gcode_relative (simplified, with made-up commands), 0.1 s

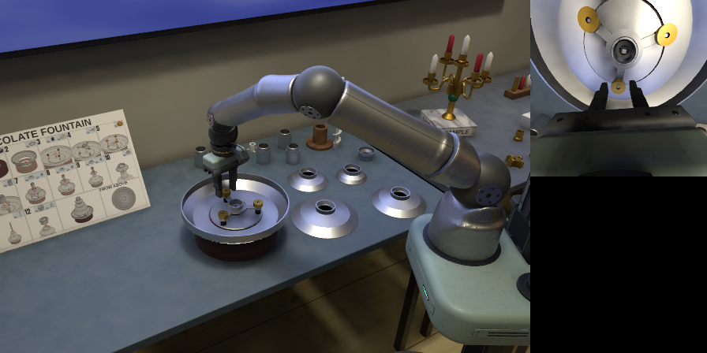R 587 -272 119, 0 0 -100, 72 70 0, 38. Base. Camera 476 828 874, 0 -84 -54, -100 -1 1

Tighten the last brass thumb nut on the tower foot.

G4 P0
